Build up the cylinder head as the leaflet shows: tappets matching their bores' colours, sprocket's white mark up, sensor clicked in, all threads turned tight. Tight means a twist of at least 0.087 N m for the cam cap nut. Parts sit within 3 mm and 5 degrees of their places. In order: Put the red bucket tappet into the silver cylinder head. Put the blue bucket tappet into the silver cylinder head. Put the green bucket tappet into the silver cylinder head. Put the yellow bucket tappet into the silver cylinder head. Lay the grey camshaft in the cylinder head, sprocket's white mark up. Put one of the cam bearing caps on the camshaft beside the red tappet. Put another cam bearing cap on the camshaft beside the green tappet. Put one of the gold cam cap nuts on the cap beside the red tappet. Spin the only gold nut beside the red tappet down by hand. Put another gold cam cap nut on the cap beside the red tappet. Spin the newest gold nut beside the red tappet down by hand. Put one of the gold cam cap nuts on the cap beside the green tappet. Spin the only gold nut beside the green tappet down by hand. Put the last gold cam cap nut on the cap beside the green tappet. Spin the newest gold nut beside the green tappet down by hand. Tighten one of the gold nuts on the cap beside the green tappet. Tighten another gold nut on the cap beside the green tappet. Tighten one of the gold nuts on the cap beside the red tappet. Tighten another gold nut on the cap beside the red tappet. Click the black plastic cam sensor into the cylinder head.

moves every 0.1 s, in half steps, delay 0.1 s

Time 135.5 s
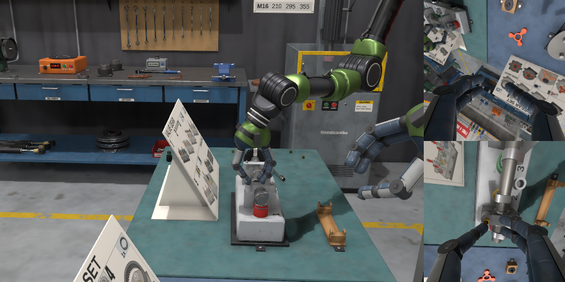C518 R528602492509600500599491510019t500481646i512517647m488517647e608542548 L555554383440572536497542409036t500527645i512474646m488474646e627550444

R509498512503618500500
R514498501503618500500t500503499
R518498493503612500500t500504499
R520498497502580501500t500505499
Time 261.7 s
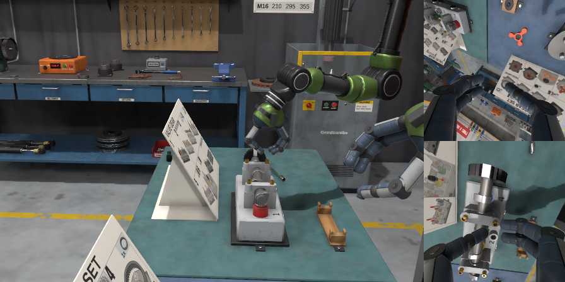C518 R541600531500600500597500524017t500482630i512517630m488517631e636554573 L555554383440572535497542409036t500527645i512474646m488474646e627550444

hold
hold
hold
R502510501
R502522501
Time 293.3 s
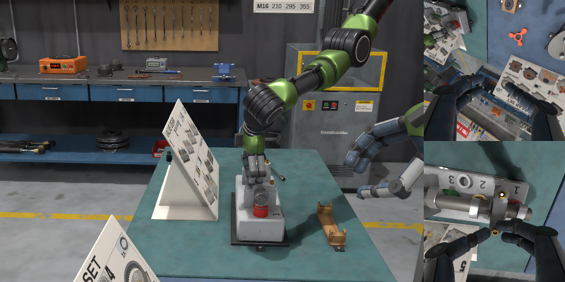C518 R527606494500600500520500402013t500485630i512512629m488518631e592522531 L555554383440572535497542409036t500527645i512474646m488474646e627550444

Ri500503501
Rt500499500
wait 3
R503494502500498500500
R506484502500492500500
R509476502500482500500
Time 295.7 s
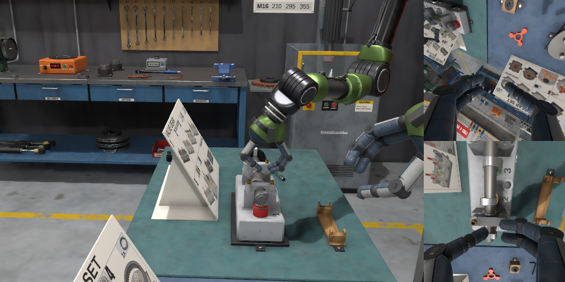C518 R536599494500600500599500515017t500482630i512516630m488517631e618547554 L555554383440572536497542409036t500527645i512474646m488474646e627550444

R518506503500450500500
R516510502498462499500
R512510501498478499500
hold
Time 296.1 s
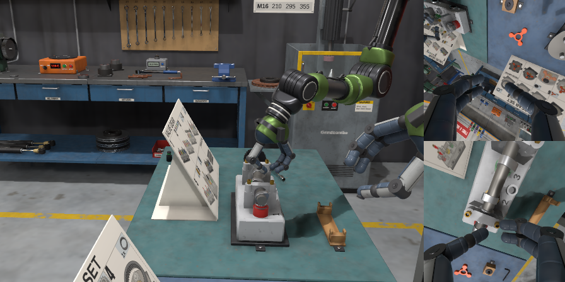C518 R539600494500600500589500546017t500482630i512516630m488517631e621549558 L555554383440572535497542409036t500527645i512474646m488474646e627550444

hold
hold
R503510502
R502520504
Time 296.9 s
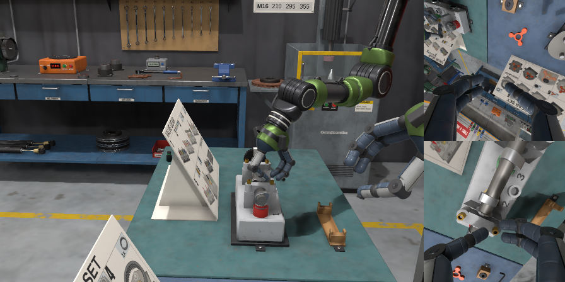C518 R540605494500600500587500549017t500482630i512516630m488517631e622549558 L555554383440572535497542409036t500527645i512474646m488474646e627550444

hold
hold
Rt500505500i500496500m500496500
Ri500495500m500495500
Rt500505500m500495500
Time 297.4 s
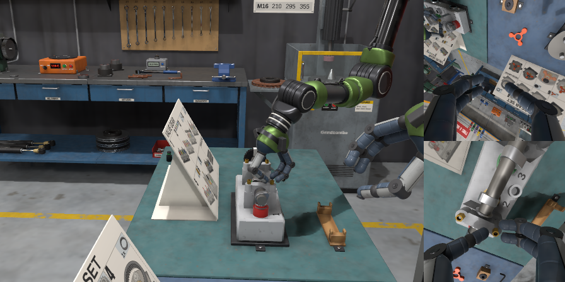C518 R540606494500600500587500549014t500484630i512515630m488516631e622549558 L555554383440572535497542409036t500527645i512474646m488474646e627550444

Rt500505500i500495500m500495500
Rt500505500i500495500m500495500
Rt500505500i500495500m500499500
Rt500505499i500495500m500500499
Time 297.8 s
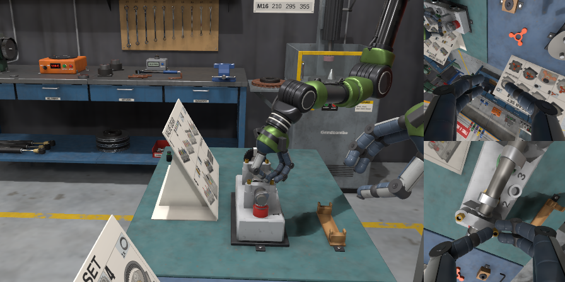C518 R540606494500600500587500549003t500490630i512509630m488512631e622549558 L555554383440572535497542409036t500527645i512474646m488474646e627550444

Rt500503498i500499499m500497498
Rt500507494i500496497m500492496
R503500502t500507494i500496496m500490495
Rt500505496i500498498m500492496
Ri500498499
Ri500499500
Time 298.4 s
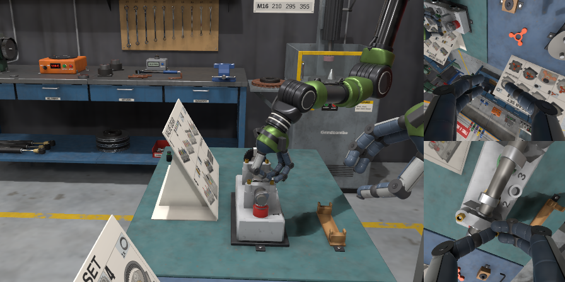C518 R539606494500600500587500549000t500493628i512503628m488512631e622549558 L555554383440572535497542409036t500527645i512474646m488474646e627550444

hold
Rt500506497
hold
Rt500507496i500498499m500491496
Rt500508495i500497498m500490495
Rt500509494i500496498m500488494
Rt500511492i500495497m500487493
Rt500512491m500486492
Rt500513491i500495497m500485492
Ri500495497
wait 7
R503500502500514500500
R505500504500530500500
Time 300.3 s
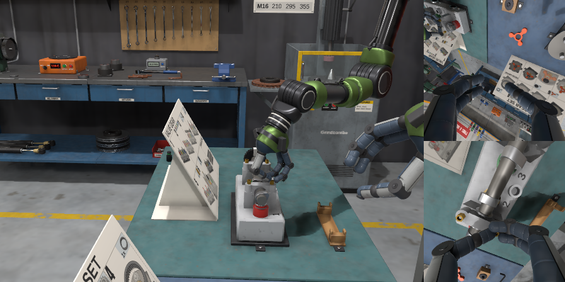C518 R539606494500600500587500549000t500493628i512501627m488512631e622549558 L555554383440572535497542409036t500527645i512474646m488474646e627550444

R505500504500542503500
R505500504500546503500
R505500504502546501500
R505500504500544500500
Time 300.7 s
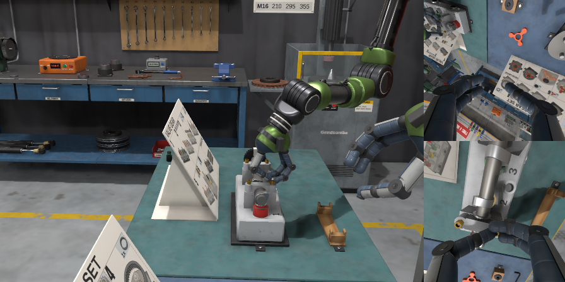C518 R540606495500600500596500527000t500493628i512501627m488512631e622549557 L555554383440572535497542409036t500527645i512474646m488474646e627550444

R503500502500532500500
hold
hold
hold
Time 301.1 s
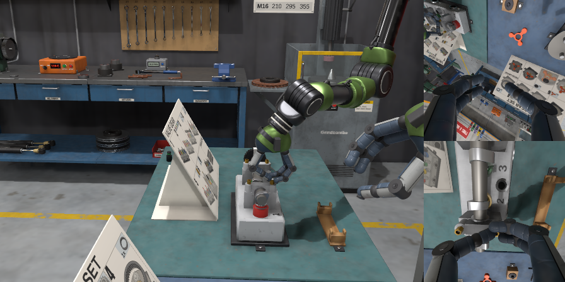C518 R540606495500600500600500510000t500494628i512501627m488513631e621549555 L555554383440572535497542409036t500527645i512474646m488474646e627550444

hold
R504500501500514500500
R504500501500530500500
R506500502500542500500
R506500502500546500500
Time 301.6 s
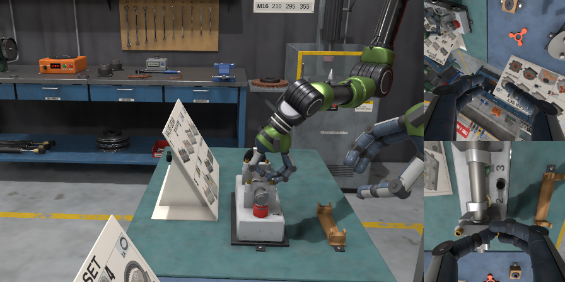C518 R540606495500600500600500503000t500493628i512501627m488512631e621548555 L555554383440572535497542409036t500527645i512474646m488474646e627550444

R506500502500546500500
R506500502502544501500
R504500501502530501500
R504500501500516500500
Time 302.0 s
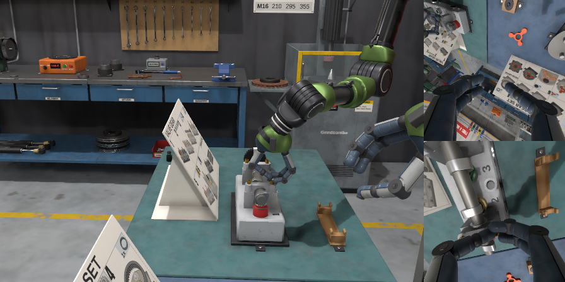C518 R540606495500600500597500476000t500493628i512501627m488513631e619547552 L555554383440572535497542409036t500527645i512474646m488474646e627550444

Rm500484491
hold
hold
R504500501500508500500
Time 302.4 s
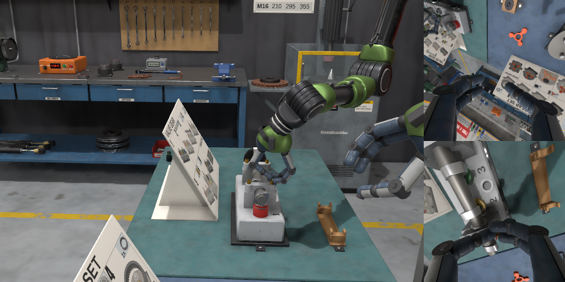C518 R541606495500600500595500469000t500493628i512501627m488513631e619546551 L555554383440572535497542409036t500527645i512474646m488474646e627550444

R504500501500516500500
R504500501500522500500
R504500501500522500500
R506500502500516500500
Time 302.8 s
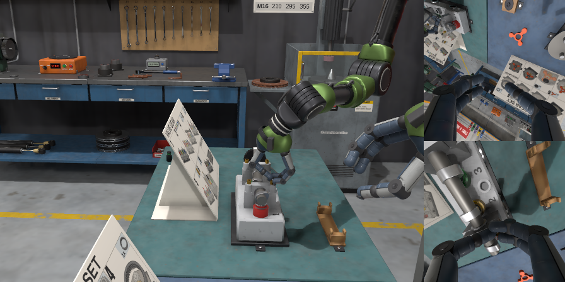C518 R541606495500600500592500460000t500494628i512501627m488512631e618546550 L555554383440572535497542409036t500527645i512474646m488474646e627550444

hold
hold
hold
R506500502500516500500
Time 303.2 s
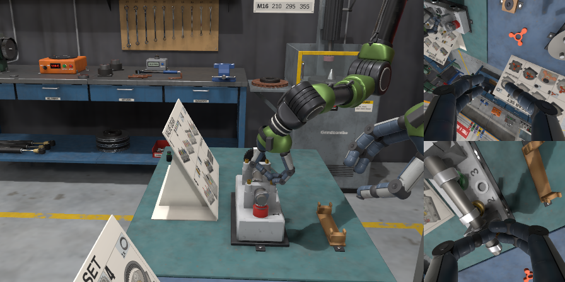C518 R541606495500600500589500455000t500494628i512501627m488512631e617545549 L555554383440572535497542409036t500527645i512474646m488474646e627550444

R506500502500530500500
R507500500500542500500
R507500500500544500500
R507500500500546500500
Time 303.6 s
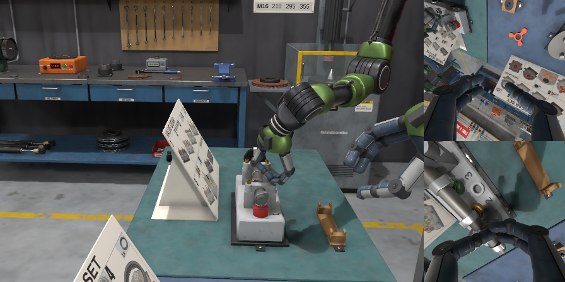C518 R541606494500600500580500440000t500494628i512501627m488512631e616544547 L555554383440572535497542409036t500527645i512474646m488474646e627550444

R509500502500544500500
R506500502501530498500
R506500502501516498500
Rt500512492i500495497m500484490
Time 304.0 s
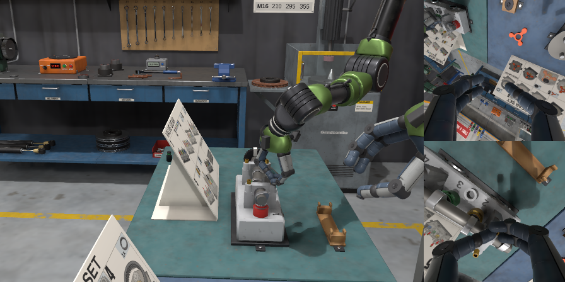C518 R541606494500600500564500423000t500494627i512501627m488512632e613542544 L555554383440572535497542409036t500527645i512474646m488474646e627550444

hold
hold
R504500501500514500500
R507500500500530500500
R506500499500542500500
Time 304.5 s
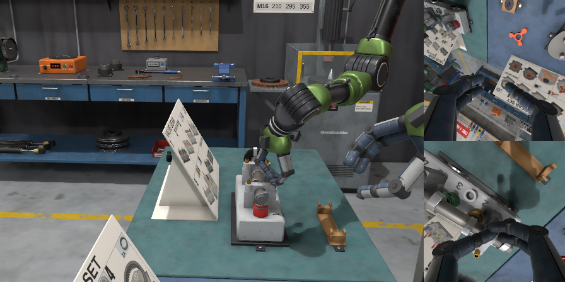C518 R541606494500600500562500421000t500494627i512501627m488512632e612541543 L555554383440572535497542409036t500527645i512474646m488474646e627550444

R506500499500546500500
R506500499500546500500
R506500499500544500500
R504500498500530500500
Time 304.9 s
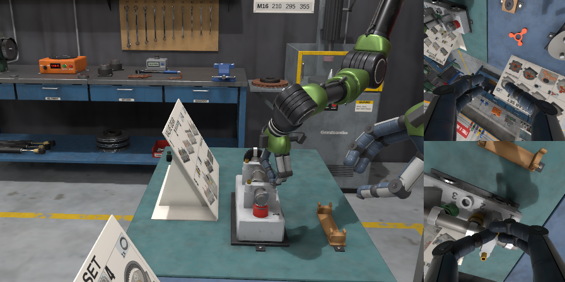C518 R542606494500600500539500408000t500494627i512500627m488512632e609538540 L555554383440572535497542409036t500527645i512474646m488474646e627550444

R503500500
Rt500512493m500483489
R504500501498502499500
hold
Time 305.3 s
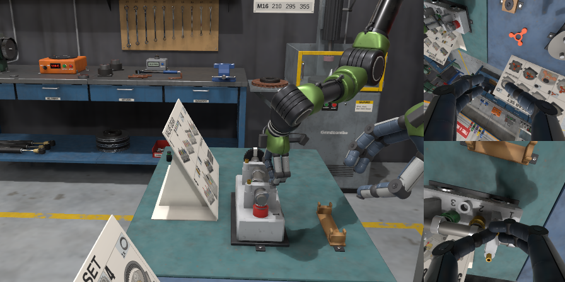C518 R542606494499600501527501404000t500494628i512500627m488512632e607536538 L555554383440572535497542409036t500527645i512474646m488474646e627550444

hold
R502498501500500500500
hold
hold
hold
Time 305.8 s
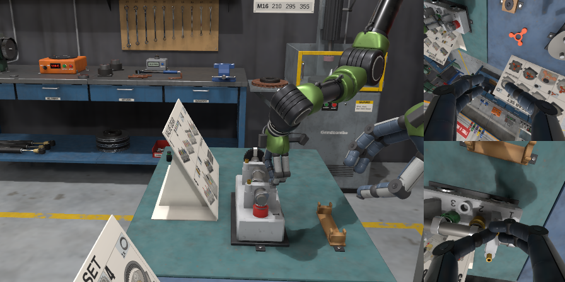C518 R542606494500600500526501403000t500494628i512500627m488512632e606536538 L555554383440572535497542409036t500527645i512474646m488474646e627550444

Rm500482488
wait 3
Rm500484490
Rt500505497i500498499m500491495
Rt500499500i500501500m500500501
Rt500497500i500503500m500502500
Rt500496500i500504500m500504500
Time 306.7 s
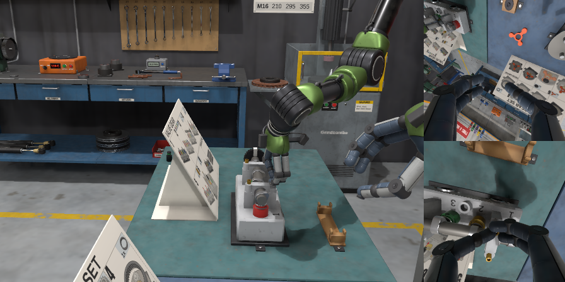C518 R542606494500600500526500404000t500493628i512501628m488512632e606536538 L555554383440572535497542409036t500527645i512474646m488474646e627550444

Rt500495500i500505500m500505500
R502498504t500493501i500511502m500505499
Rt500494501i500510502m500500499
Ri500508502
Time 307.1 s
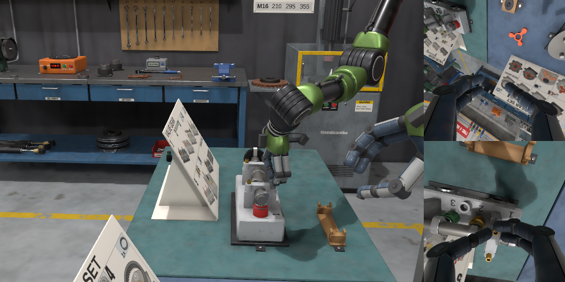C518 R542606494500600500526500403009t500487629i512509629m488517632e606536538 L555554383440572535497542409036t500527645i512474646m488474646e627550444

Rm500498499
Ri500502501
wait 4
R503486502499498502500
R504464501498496503500
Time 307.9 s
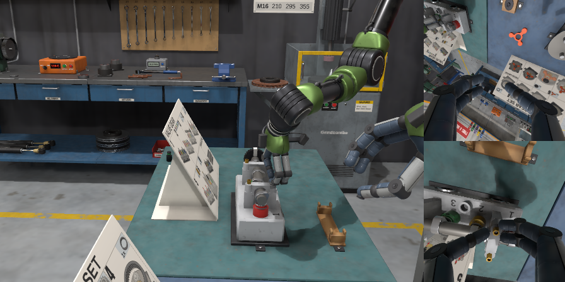C518 R542606494500600500526500403014t500484629i512515630m488515631e606536538 L555554383440572535497542409036t500527645i512474646m488474646e627550444

R504434501496490509500
R504406501491484518500
R506388502488476526500
R508380503485472531500
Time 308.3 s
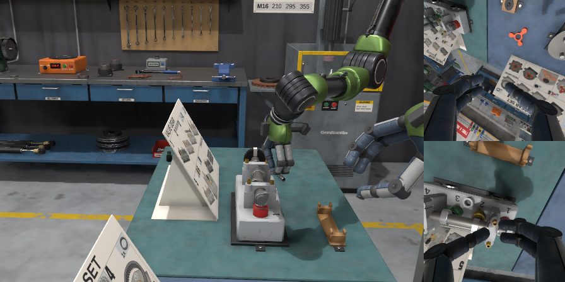C518 R542596494495600498531499405014t500484629i512515630m488515631e610539541 L555554383440572536497542409036t500527645i512474646m488474646e627550444

R506386505484474528500
R504396505487478525500
R504424505490484517500
R503456502
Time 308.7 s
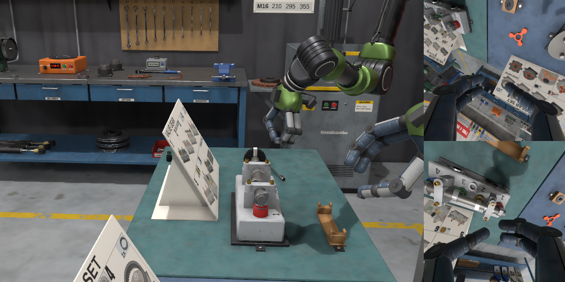C518 R542577494480597486546497411014t500484629i512515630m488515631e618545547 L555554383440572536497542409036t500527645i512474646m488474646e627550444

hold
hold
hold
B501499500
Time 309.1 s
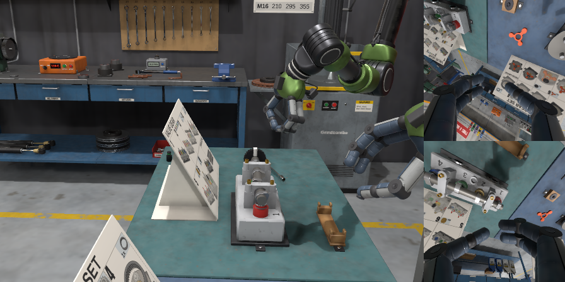C518 R542571494476596483549497413014t500484629i512515630m488515631e619546549 L555554383440572536497542409036t500527645i512474646m488474646e627550444

B504493500
B510482500
B518470501
R496500512 B525460501
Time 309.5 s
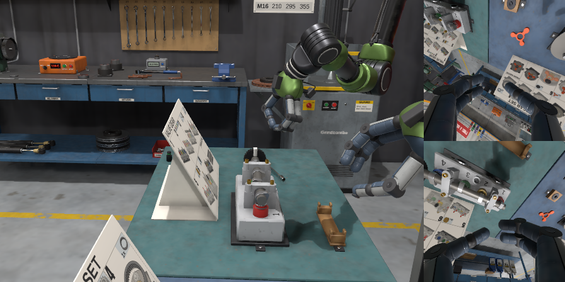C518 R540571497476596484549498413014t500484629i512515630m488515631e617546552 L553554387440571536497543410036t500527645i512474646m488474646e625550447

B529452501
B532447501
B533445501
B532446501
